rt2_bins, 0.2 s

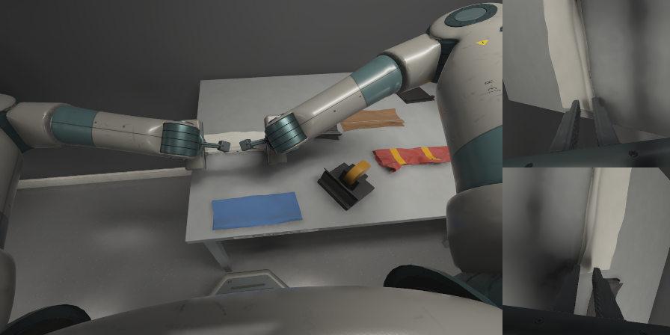R 573 -109 886, 60 0 -80, 80 0 60, 22. L 576 109 886, 60 0 -80, -80 0 -60, 22. Base. Head -6 54. Camera 128 -7 1388, 58 -6 -82, -10 -100 0

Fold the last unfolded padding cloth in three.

0 127 128 139 129 143 128 205 127 128 139 128 142 128 204 128 128 128 128 128
